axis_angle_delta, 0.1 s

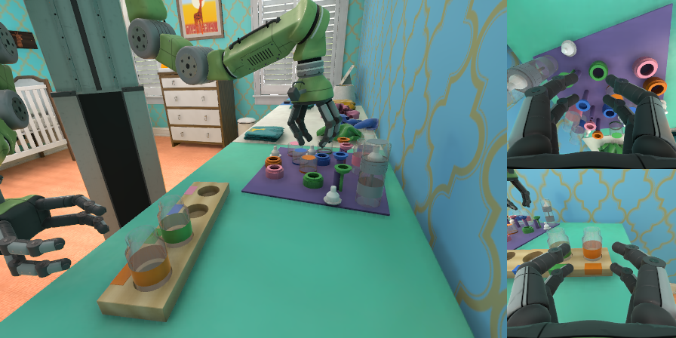R 551 20 97, 51 85 -14, 86 -52 0, 61, tips 18 -38 147, 18 38 147, -18 38 147, -18 -38 147. L 446 517 142, 7 10 -99, -89 -43 -11, 40, tips 18 28 146, 18 -28 147, -18 -28 147, -18 27 146. Base. Camera 925 160 322, -85 33 -40, 38 92 -5

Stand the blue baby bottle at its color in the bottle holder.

right position: 0.0 0.0 0.0; rotation: 0.95 0.32 -0.07 0.1; gripper: 6.1; index: 0.0 0.1 0.0; middle: 0.0 0.1 0.0; ring: 0.0 -0.1 0.0
left position: -1.2 5.4 -0.1; rotation: 0.68 -0.31 0.67 1.8; gripper: 4.0; thumb: 0.0 0.0 0.0; index: 0.0 0.0 0.0; middle: 0.0 -0.1 0.0; ring: 0.0 0.0 0.1
base: 0.0 0.0 0.0
